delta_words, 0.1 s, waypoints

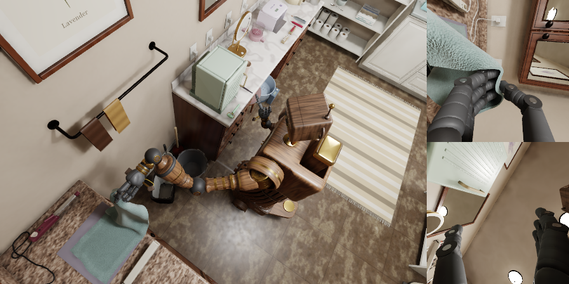R 450 1173 862, -41 -90 18, 29 -31 -91, 126, tips 0 -75 145, 23 74 147, 0 74 147, -23 74 147. L -311 975 165, -56 18 -81, -10 -98 -14, 3, tips 0 9 144, 23 -8 146, 0 -11 147, -23 -8 146. Camera 2105, 9 90 42, 99 -10 0

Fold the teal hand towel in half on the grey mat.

R near 1 tipaway 0t500500500i500500500m500500500r500500500 L left 1 down 1 near 2 tipaway 0 close 3t500499500i500500500m500503499r500501500
